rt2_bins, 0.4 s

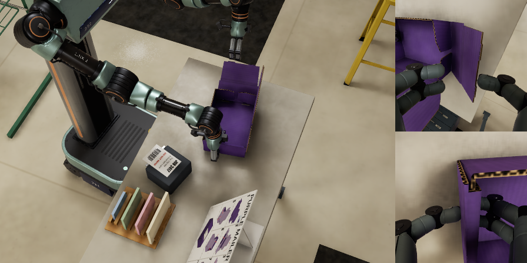R 640 -88 18, 7 12 -99, -33 94 9, 4, tips 0 -8 126, 12 14 130, -12 14 130. L 533 227 149, 18 -40 -90, -28 85 -44, 37, tips 0 28 129, 12 -26 131, -12 -27 131. Base. Camera 1124 -917 1767, -29 42 -86, 85 52 -3

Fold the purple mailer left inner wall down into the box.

0 128 128 128 128 128 128 255 128 128 128 128 128 128 128 127 127 120 149 113 127 133 128 179 128 128 128 128 128 128 128 128 128 128 128 128
